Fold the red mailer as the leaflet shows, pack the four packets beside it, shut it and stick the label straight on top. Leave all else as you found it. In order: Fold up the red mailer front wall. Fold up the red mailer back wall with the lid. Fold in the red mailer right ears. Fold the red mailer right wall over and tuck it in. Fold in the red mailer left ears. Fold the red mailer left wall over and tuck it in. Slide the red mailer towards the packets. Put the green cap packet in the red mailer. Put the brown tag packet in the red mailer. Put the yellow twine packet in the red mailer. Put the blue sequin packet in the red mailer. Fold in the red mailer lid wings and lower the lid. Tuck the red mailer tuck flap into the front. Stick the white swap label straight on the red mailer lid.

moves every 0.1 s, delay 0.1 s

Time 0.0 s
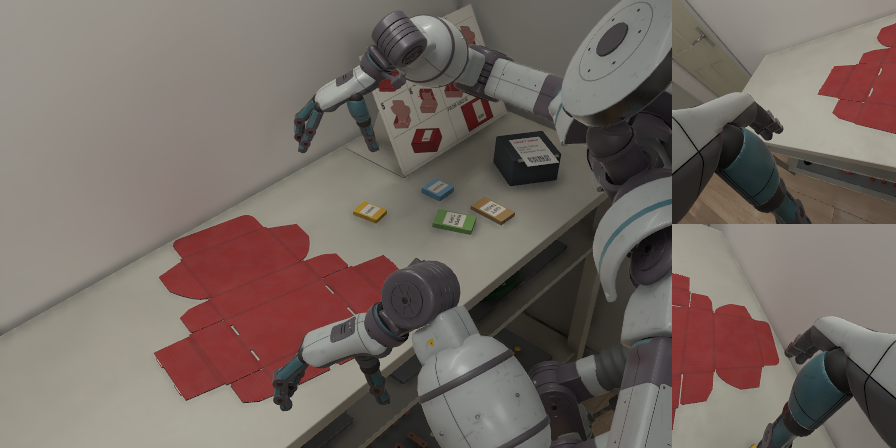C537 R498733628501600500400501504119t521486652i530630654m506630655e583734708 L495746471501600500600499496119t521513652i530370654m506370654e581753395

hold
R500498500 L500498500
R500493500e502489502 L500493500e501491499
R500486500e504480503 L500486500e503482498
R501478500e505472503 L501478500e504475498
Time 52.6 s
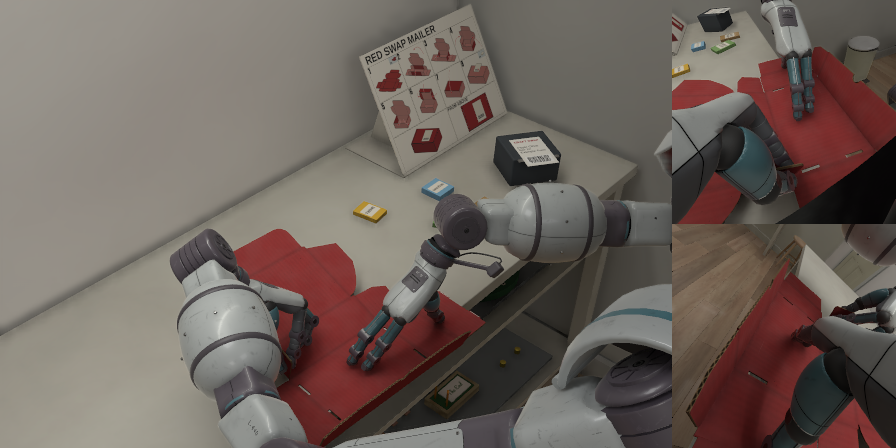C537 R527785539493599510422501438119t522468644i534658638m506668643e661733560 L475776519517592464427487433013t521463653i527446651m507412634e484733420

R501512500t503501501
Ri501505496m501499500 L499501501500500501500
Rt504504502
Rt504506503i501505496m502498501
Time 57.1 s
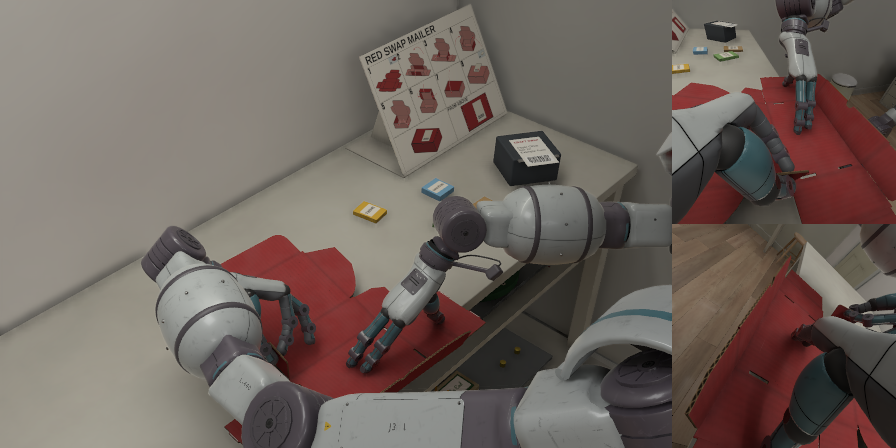C537 R527785539493599511422502438119t523468644i534660637m507669643e660734559 L472772520536581453425495434034t518466654i528449645m506375660e483723435

Li501507495m500484497
L499501502t502490499i501509494m500485495
Lm500485495
Lm500485494
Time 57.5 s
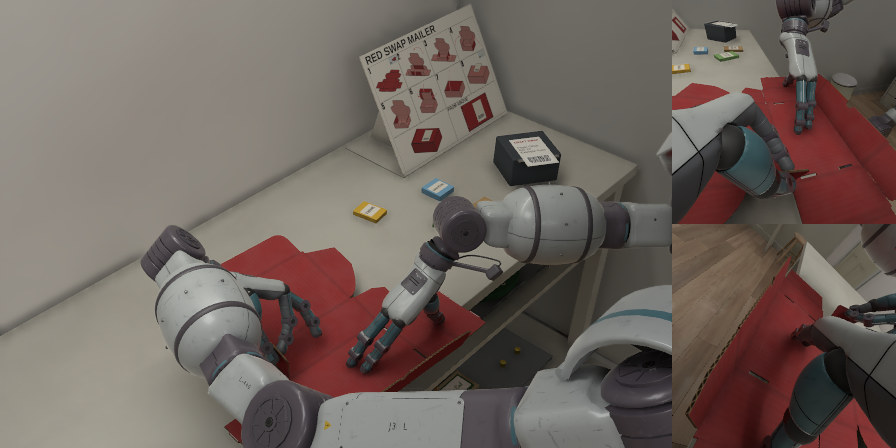C537 R527785539493599511422502438119t523468644i534660637m507669643e660734559 L472771520535581453425495434042t518464655i529449645m506356655e483723435

hold
hold
R501506500
R502501499 L500501500500500500500
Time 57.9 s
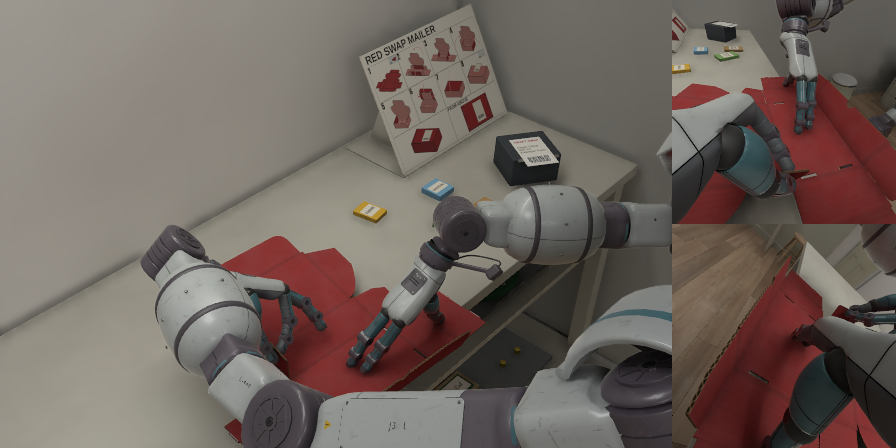C537 R527785539493599511422502438119t523468644i534660637m507669643e660734559 L472771520535581453425495434048t518465655i529449645m506344651e483723435

R504501497498495501500 L501500498503500503500
R505503495499491501500t499500500m498500499 L504499496507500506500
R504509495499492500500t501497498m496502496 L507498492512500510500
R502514497t503498498m495505494 L510498489515500513500
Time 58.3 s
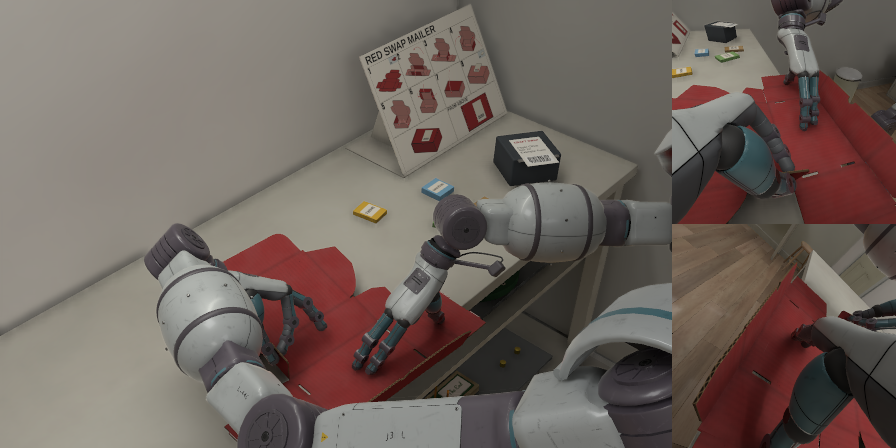C537 R528785538492599510427501432119t523469645i534660637m506667644e661733560 L473771520531586458425494434048t518465655i529450644m506344650e482725431

R501514499t503501500m497505495 L511500487518500516500
R502512501t504504502i500503497m500504498 L513501487519500517500
Rt504505504i500505496m503497504 L513504487520499518500
R502511502499500501500 L513506487520499518500
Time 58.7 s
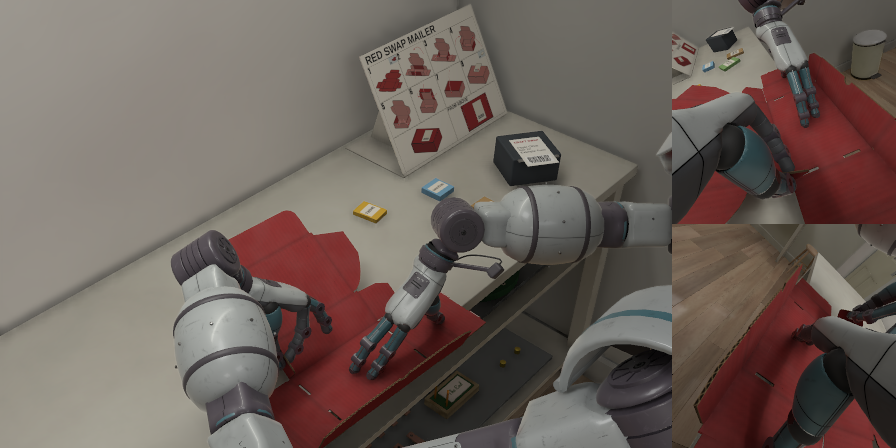C537 R528786537493599510428502431119t522466642i534660637m503673639e660733560 L477771516509598481427494432048t518465655i529450644m506344650e480732409

L512508487520500518500
Rt500504502i501498501m503492506 L512510488519501518500
Rt499505502i500496503m505489508 L511512489517501518500e510511449
Rt499506502i500495503m506488508 L510514491515500517500
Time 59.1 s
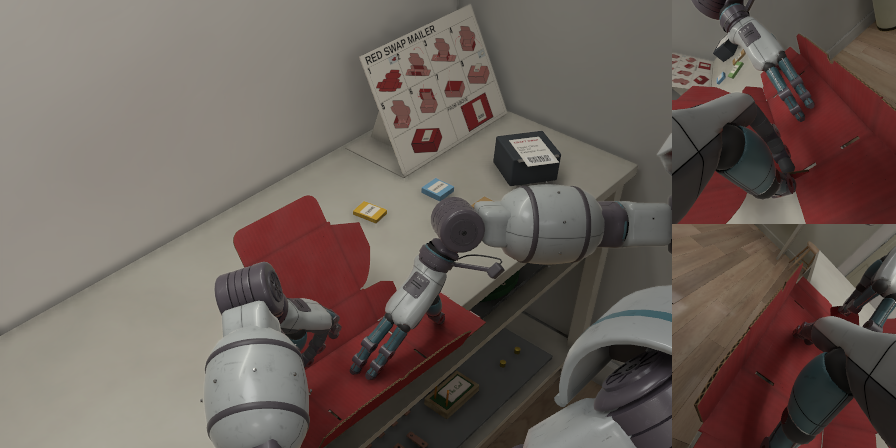C537 R528786537493599512427503431119t523467643i534663635m505672640e660733560 L481773511483598509428494431048t518465655i529451643m506344650e482739387

Rt499507503i499494504m507487508 L508514493510500515500
Rt502508504i499494504m507486508 L507515496505501512500m500486492
Rt505508504i499495504m506486508 L504515499497500507500
L502514501491499503500m500486491
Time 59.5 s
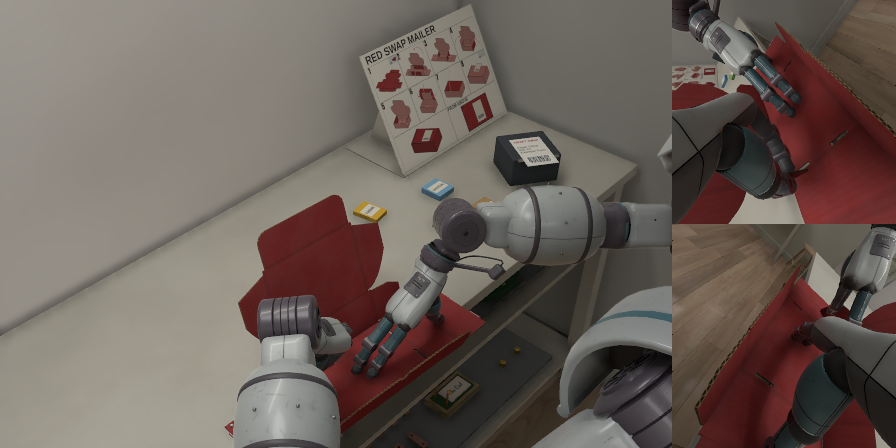C537 R528785537491599510427501432119t521466642i533658638m508669643e660734559 L484776509464591521429489430052t518466655i529451643m506336647e486741373

L499513503486499499500m500487490
L498513504483499497500t500488498m500489491
L497513505481499495500t499488498
L496512505482498495500
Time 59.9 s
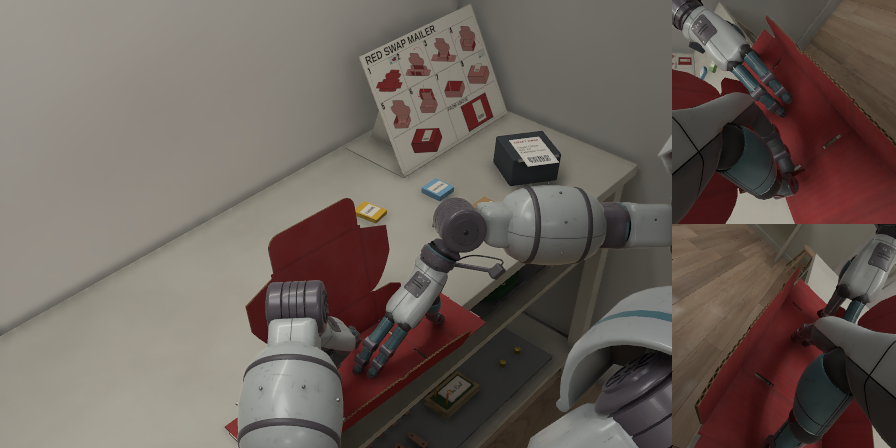C537 R528785537491599510427500431119t522466642i533657639m508668643e660734559 L485778508465593505430477432061t521467656i529451643m506320635e484741381

L495510504487499496500
L495509503
hold
hold
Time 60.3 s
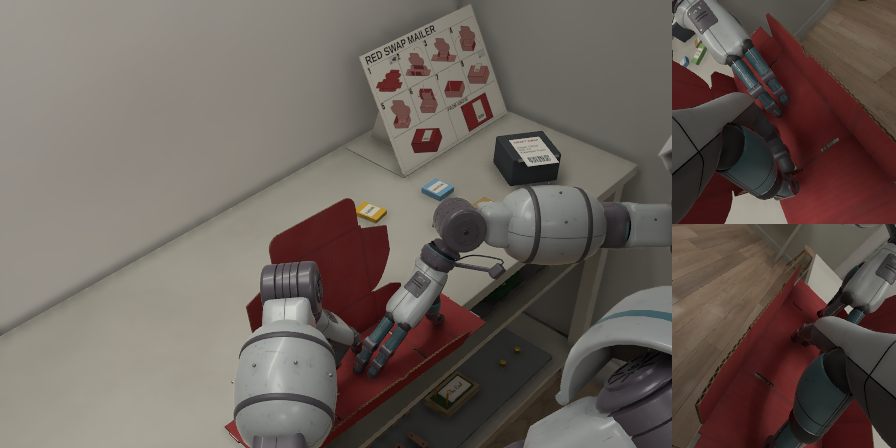C537 R528785537491599510427500431119t522466642i533657639m508668643e660734559 L485779509469595493430472435063t521468656i529451643m506319634e483739390

R506491506499503499500t499523511i497464515m497459511e508491505 L495510501500500501500
R510471511499507499500t499526511i497460515m497456511 L496511500502500501500
R511457514498510500500t499525508i498464511m497460507 L496512499503500502500
R510456511496512500500t500516503i499481503m499484501 L498511499503500502500
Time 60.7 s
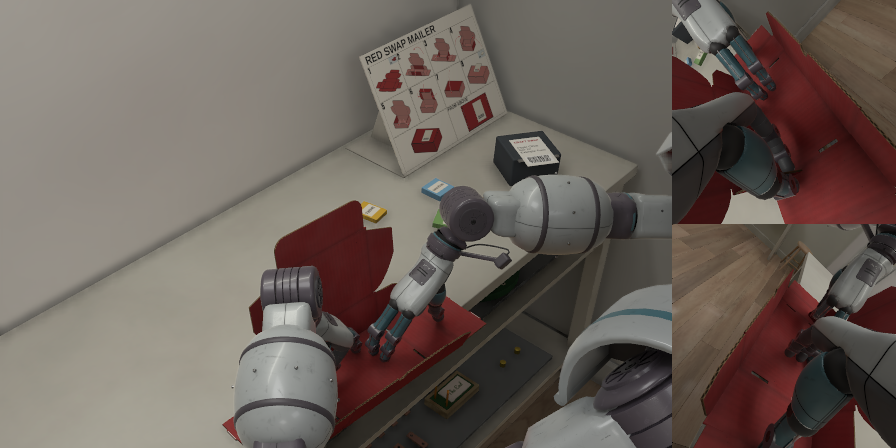C537 R531778540492599510423500436118t521487652i530623653m506629654e663731561 L485780509468595496430474434062t521467656i529450643m506319634e483740388

R512463507491518501500t500512501i500488501m500490500 L499510498504500502500
R515472505485525502500i500489500m500491500 L498509498504500501500
R517485506481529503500t500505500i500489500m500490500
R517493508479530504500t500506500i500489500m500489500
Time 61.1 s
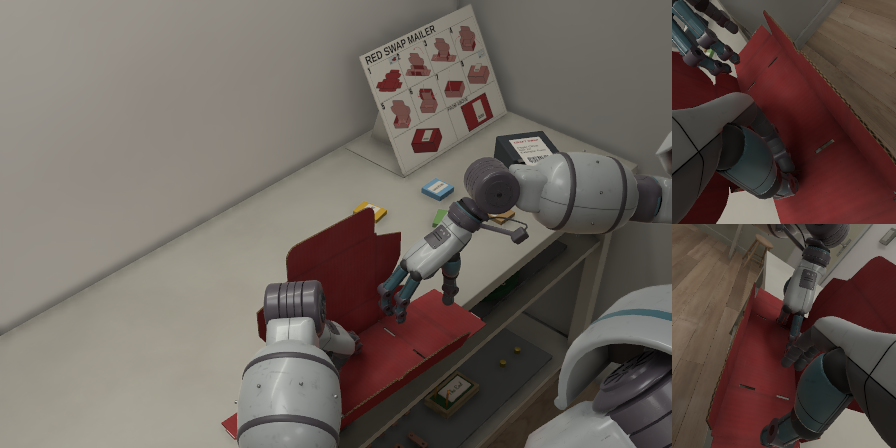C537 R536764541491600497409491461087t521502654i530606655m506614654e673726563 L485781508466594503430477432061t521466656i529451643m506319634e484741383

R517502510478531505500t500508500i500489500m500489500
R518507513478532505500t500510500i500495500m500489500e547498484
R517510514478531505500t500509500i500496500m500489500 L498506501
R516511515479531505500t500509500m500495500
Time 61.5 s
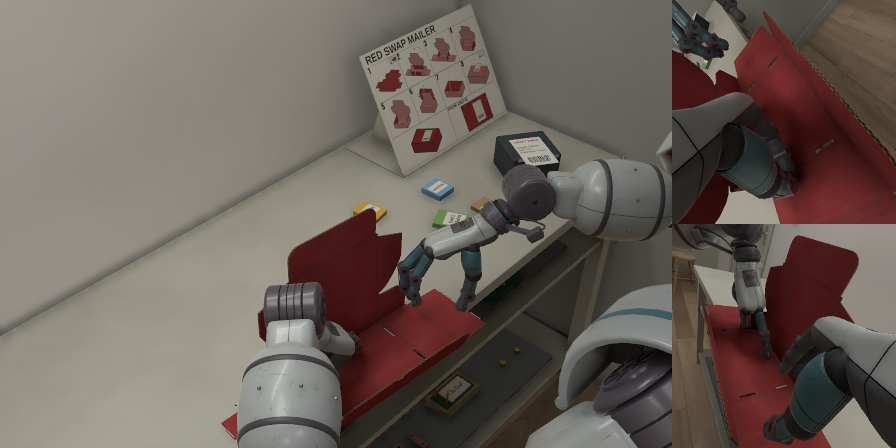C537 R543763545479594474402480507066t521511654i530595655m506601654e690726557 L485781508466594503430477432061t520466656i529451643m506319634e485741382

R515510514479531505500t500509500m500495500
R514510514479531504500t500503500i500496500m500498500 L497505501
R511510517479530504500t501513498i500490498m500493499
R507511521481528504500t500501500i500501500m500498500
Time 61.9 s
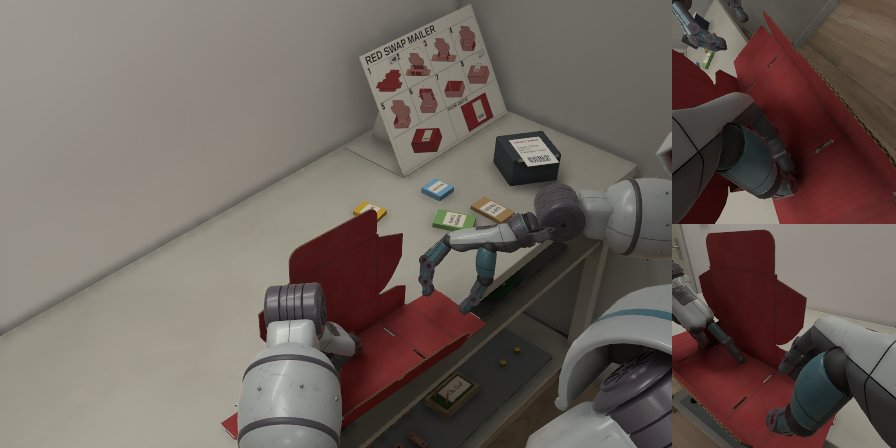C537 R548766550459582461417484553053t521520654i530591655m506595654e705728548 L485782508466594503430477432061t520466656i529451643m506319634e485741382

R496511527487520503500t500502500i500502500
R484511532493511501500i500506501
R471511534
R463512528
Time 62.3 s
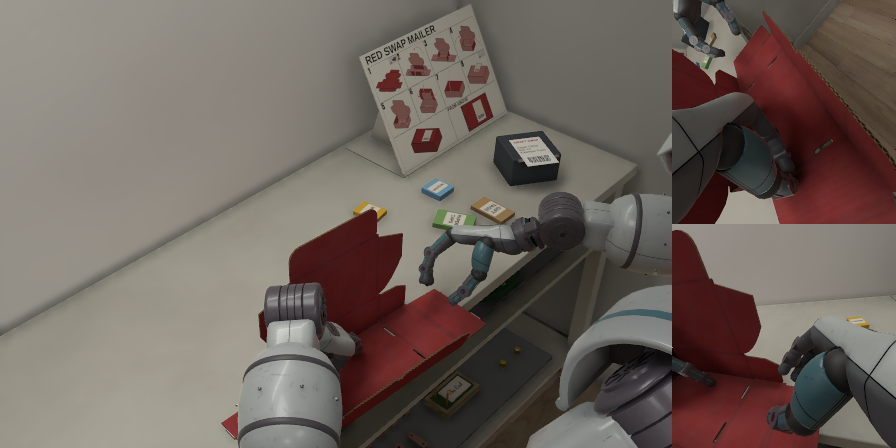C537 R544769561446574459432491573049t521523653i530592655m506593654e705737540 L485782508466594503430477432061t520466656i529451643m506319634e485741382

R459512508
R462512486501501500500
R481510473504501503500
R502507470507501506500
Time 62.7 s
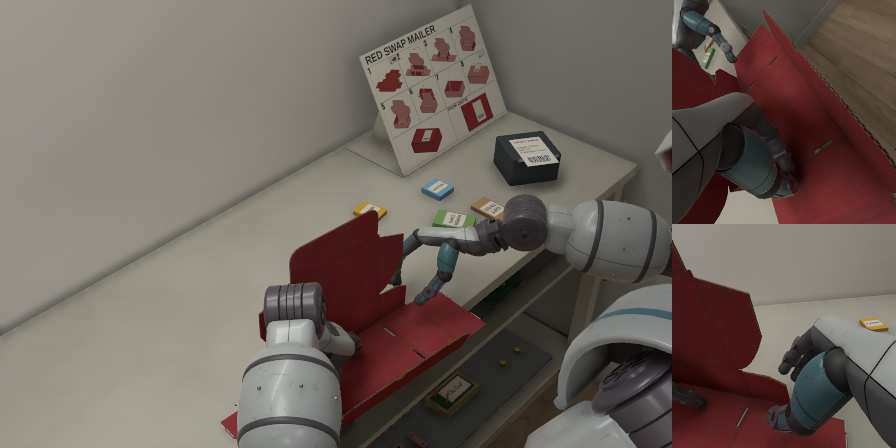C537 R529774562446574459433491573049t521523653i530593655m506593654e690745541 L485782508466594503430477432061t520466656i529451643m506319634e485741382

R514503472506501505500
R513501471503502503500
R504501469501505501500
R496503466500509500500
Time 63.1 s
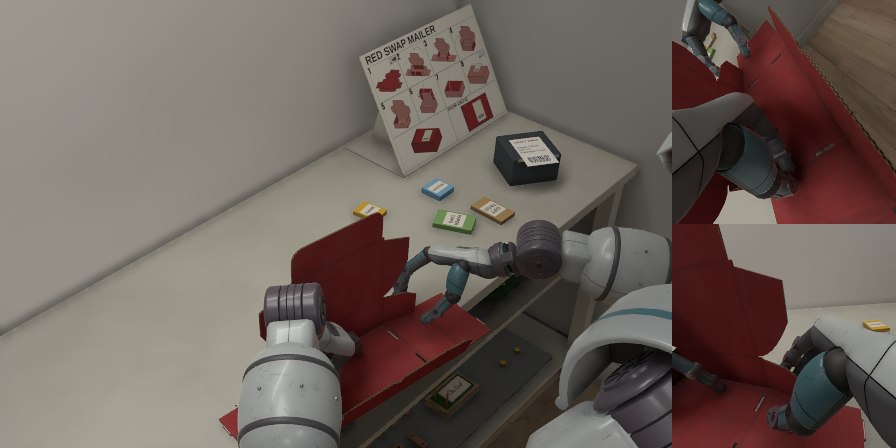C537 R533775551441573466435482574050t521523653i530594655m506593654e694752530 L485782508466594504430478432061t520466656i529450644m506319633e485741382

R487502466499513499500
R480501468500516500500i500498500
R473501474500518500500e453545427
R469501480500519500500i500497500e445538429
